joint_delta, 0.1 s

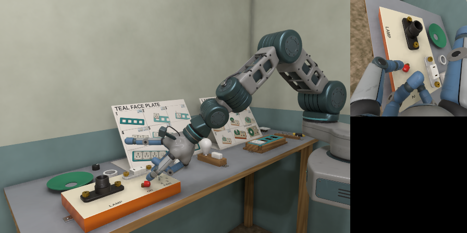R joints 45 -108 46 92 23 2 116, 558 339 89, 61 34 -71, 48 -88 -1, 38, tips 0 -28 158, 124 0 138, 0 28 158, 24 0 119. Torso joints 591. Base. Camera 66 861 374, 60 -78 -15, -79 -61 -2

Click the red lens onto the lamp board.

R532449523537540387524501t500500500i501500500m500500500r500500495
